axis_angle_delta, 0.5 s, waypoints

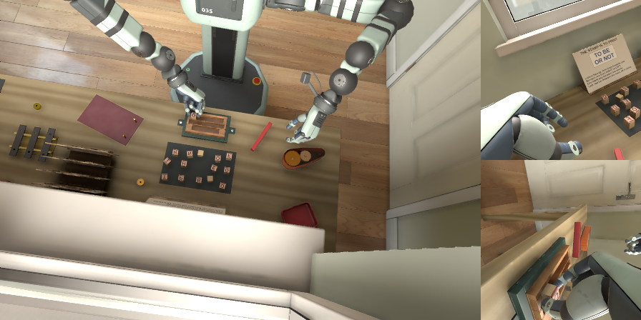R 417 -33 40, 58 2 -82, -2 100 1, 9, tips 13 24 104, 13 53 105, 5 38 53, -8 36 47. L 487 262 171, 5 -52 -85, -100 -4 -3, 14, tips 12 -21 105, 13 -58 105, 5 -37 62, -9 -33 56. Base. Camera 857 101 1026, -30 4 -95, -14 99 8

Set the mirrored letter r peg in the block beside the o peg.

right rotation: 0.33 0.74 0.58 0.9; gripper: 1.2; thumb: 0.0 -0.3 0.0; index: 0.0 0.3 0.0; middle: 0.0 -0.1 0.3; ring: 0.0 -0.1 0.3
left position: 0.0 0.0 0.0; gripper: 1.4; thumb: 0.0 -0.1 0.0; index: 0.0 0.0 0.0; middle: 0.0 0.0 0.0; ring: 0.1 0.0 -0.1
base: 0.0 0.0 0.0
